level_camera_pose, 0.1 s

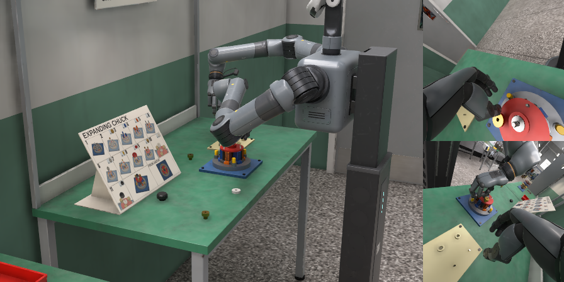R 29 641 2441, 0 100 0, -13 0 -99, 40, tips 17 18 124, 26 75 125, 6 75 125, -13 40 66. L 116 697 2239, -11 99 -8, -76 -14 -63, 29, tips 15 -26 123, 26 -71 125, 6 -71 125, -13 -40 67. Base. Camera 813, 0 31 95, 100 0 0
R507660860500600500487500401040t500500500i500500500m500500500r500500500 L529674810489599492424486437029t500500500i500500500m500500500r500500500 B500500500

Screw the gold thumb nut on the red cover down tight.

L526674806489599491424486437030t503501501i501500500m500499500
